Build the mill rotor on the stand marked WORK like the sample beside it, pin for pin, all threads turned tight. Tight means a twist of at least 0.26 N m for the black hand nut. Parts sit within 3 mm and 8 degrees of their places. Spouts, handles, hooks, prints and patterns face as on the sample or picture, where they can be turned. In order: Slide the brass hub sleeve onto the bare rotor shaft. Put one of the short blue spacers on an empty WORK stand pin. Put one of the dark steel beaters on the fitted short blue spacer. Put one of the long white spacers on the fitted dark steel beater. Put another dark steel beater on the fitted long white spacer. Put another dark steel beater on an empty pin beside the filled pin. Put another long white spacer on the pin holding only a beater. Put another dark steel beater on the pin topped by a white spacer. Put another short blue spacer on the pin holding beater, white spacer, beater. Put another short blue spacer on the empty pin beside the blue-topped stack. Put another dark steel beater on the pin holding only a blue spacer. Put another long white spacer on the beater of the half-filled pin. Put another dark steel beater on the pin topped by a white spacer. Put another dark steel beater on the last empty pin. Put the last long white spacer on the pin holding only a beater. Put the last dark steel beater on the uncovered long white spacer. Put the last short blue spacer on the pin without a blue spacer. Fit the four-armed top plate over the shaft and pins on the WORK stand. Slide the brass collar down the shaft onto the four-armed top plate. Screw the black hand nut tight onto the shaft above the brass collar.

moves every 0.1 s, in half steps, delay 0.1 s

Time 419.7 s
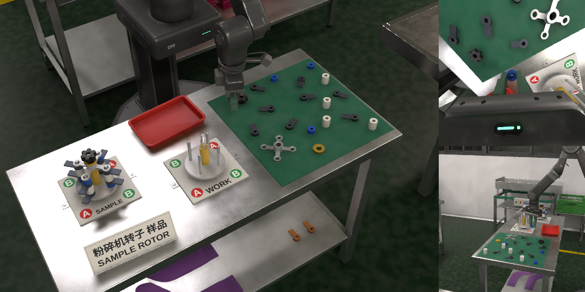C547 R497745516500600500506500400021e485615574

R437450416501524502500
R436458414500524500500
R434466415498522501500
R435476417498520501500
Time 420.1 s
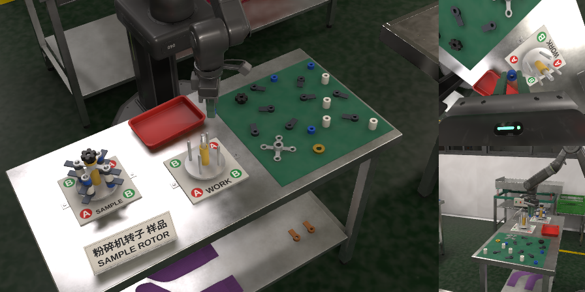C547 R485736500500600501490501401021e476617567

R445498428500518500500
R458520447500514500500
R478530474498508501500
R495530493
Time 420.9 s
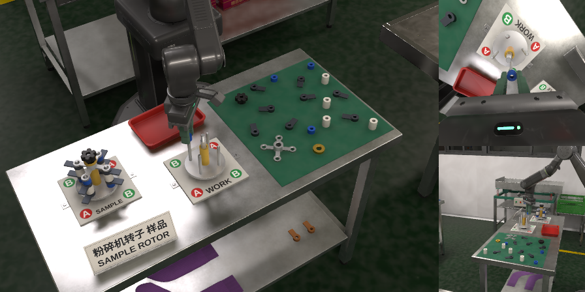C547 R473741485500600500477500403021e472624557

hold
hold
R501500504
hold
R501498504
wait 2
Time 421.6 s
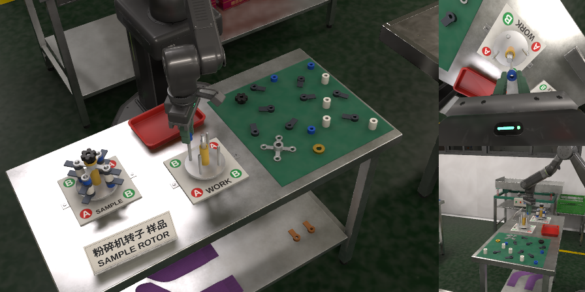C547 R474741485500600500477500403021e472624557

hold
R501506502
R501514502
R501518502
R501520502
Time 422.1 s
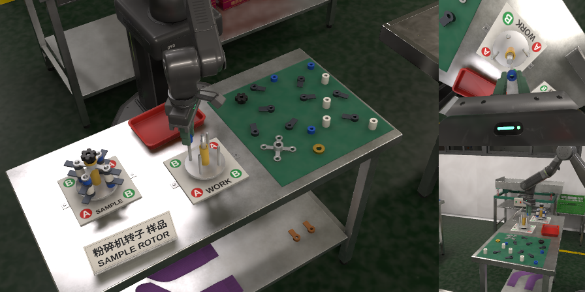C547 R474744485500600500477500403021e473626556

R499530503
R499542503
R501552502
R501552502
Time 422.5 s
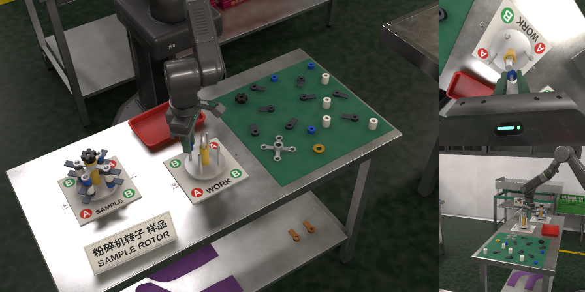C547 R474753485500600500477500403021e474631552

R501542502
R501528502
R499516503
R501508502
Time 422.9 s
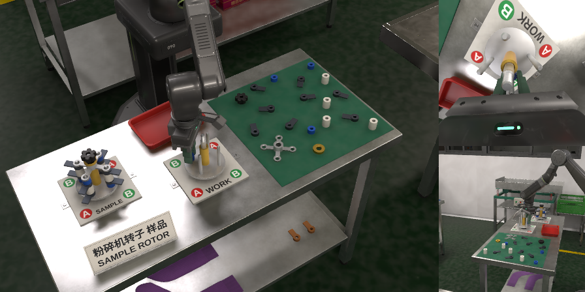C547 R474761485500600500477500403021e474635549

hold
R501500502
hold
hold
R499500503500500500517
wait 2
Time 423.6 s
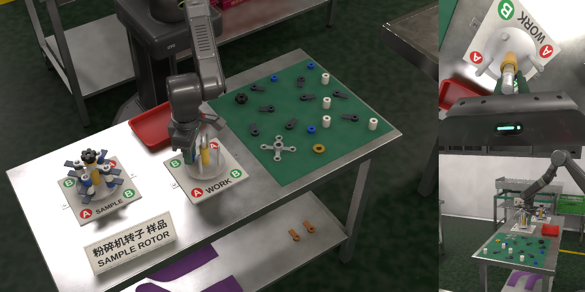C547 R474761485500600500477500403024e474635549

hold
hold
R501496502
R501488502
R501472502
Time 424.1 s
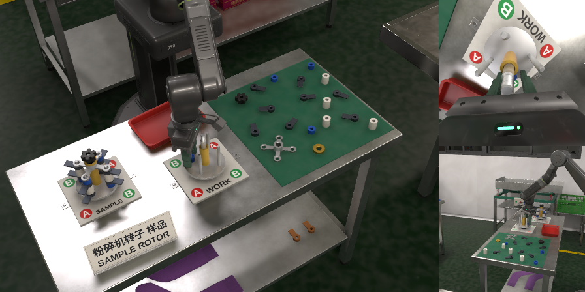C547 R473761485500600500477500403038e474635549

R501444502
R500412500
R506396506
R517394518
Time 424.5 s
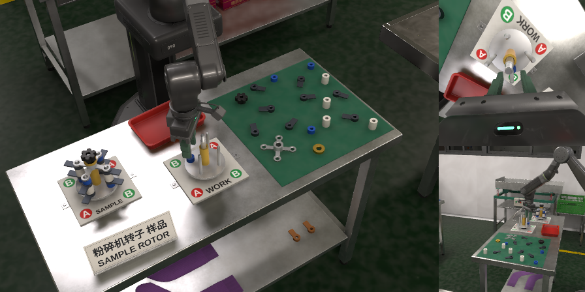C547 R474746485500600500477500403038e473625557

R537416538500496500500
R561450561500494500500
R577482577501494502500
R581508582501492502500
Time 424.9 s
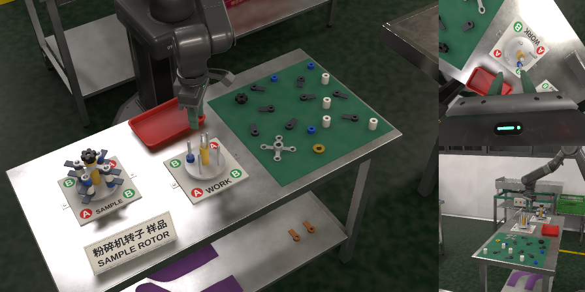C547 R484731495500600500480500402038e477615569

R581526582500490500500
R581534580501490497500
R578540579502490499500
R576546578500490500500
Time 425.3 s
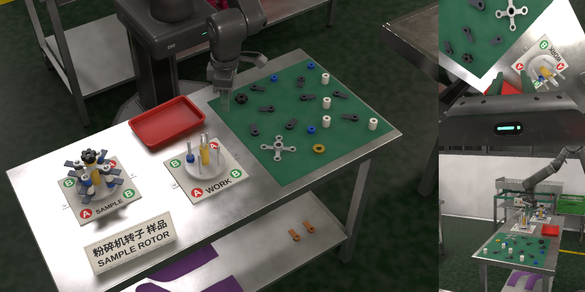C547 R504739515499600500489500401038e487613577

R575552576500490500500
R572556574500490500500
R569558571499490498500
R565558566501490497500
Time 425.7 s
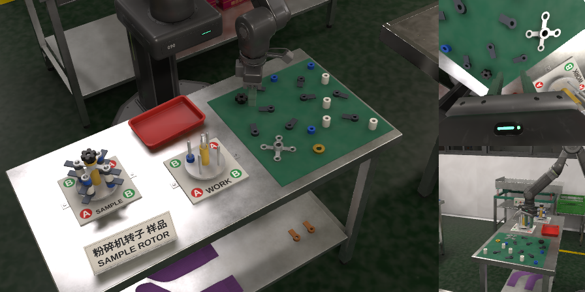C547 R519750529499600500495500400038e500617580

R552552552502492499500
R533540533500494500500
R515524518499496498500
hold
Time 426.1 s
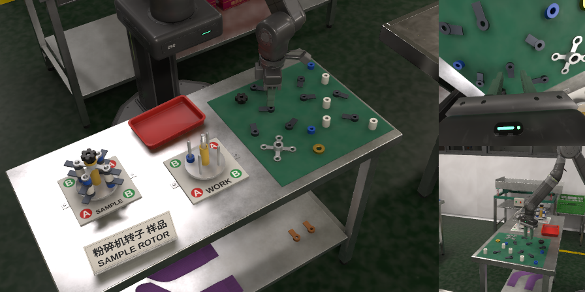C547 R529760539499600500501500400038e509622581

hold
R500498500
R500500500
R498506501
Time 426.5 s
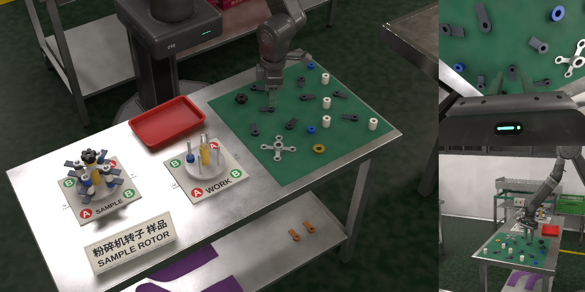C547 R529761539500600500502500400038e509622581

R498518501
R500526500
R500526500
R498522501
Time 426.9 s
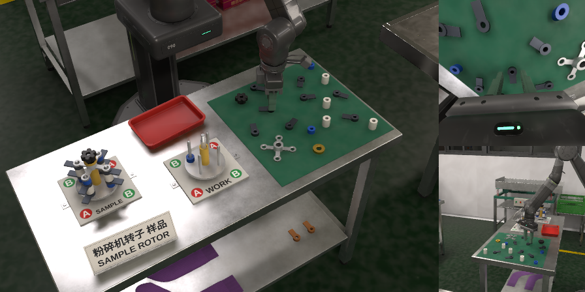C547 R529765539500600500502500400038e511626579

R498518501
R498510501
hold
hold
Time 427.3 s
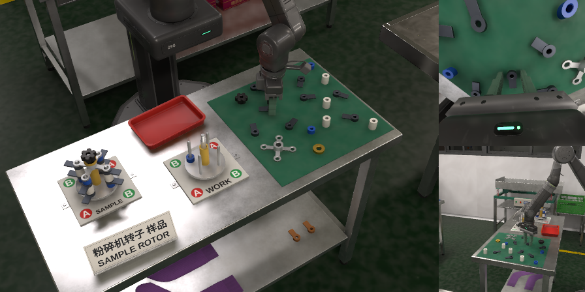C547 R529769539500600500502500400038e512628577

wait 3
R498500501
hold
hold
R498498501
hold
R498498501500500500479
hold
hold
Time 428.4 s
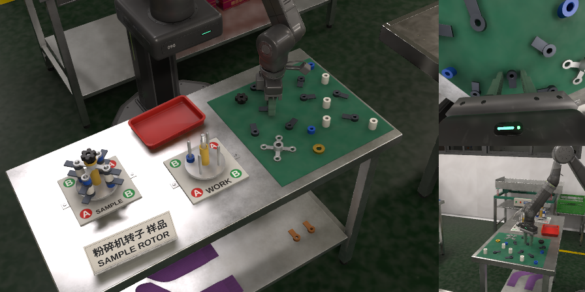C547 R529769539500600500502500400038e512628577

hold
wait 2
R498496501500500500493
R497482499500500500504
R492464494
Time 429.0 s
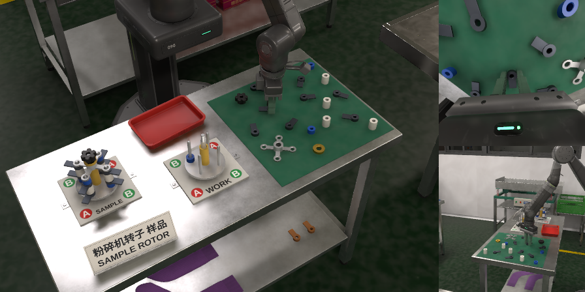C547 R529767539500600500502500400023e511627578

R471444476500502500500
R450430454500506500500
R437428439500508500500
R430432433500508500500
